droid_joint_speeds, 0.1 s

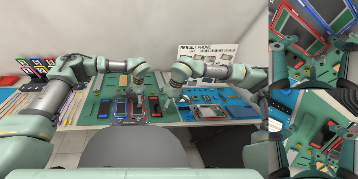R joints 90 46 -91 124 -125 109 131, 406 -197 69, 0 0 -100, -3 100 0, 99, tips 0 -58 147, 50 29 146, -50 29 147. L joints 90 9 -97 94 -121 106 126, 451 -13 37, -6 6 -100, 26 96 5, 91, tips 0 54 147, 47 -27 146, -45 -28 146. Torso joints 287. Base. Head 0 48. Camera 105 -2 517, 67 0 -75, 0 -100 0

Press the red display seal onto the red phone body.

[0.00, 0.00, 0.00, 0.00, 0.00, 0.00, 0.00, 0.30, 0.000, 0.000, 0.000, 0.000, 0.000, 0.000, 0.000, 0.000, 0.000, -0.08, -0.03, 0.10, -0.01, -0.07, 0.08, 0.60, 0.46, 0.000, 0.000, 0.000, 0.000, 0.000, 0.000, 0.000, 0.000, 0.000, 0.000, 0.000, 0.000, 0.00, 0.00, 0.00]
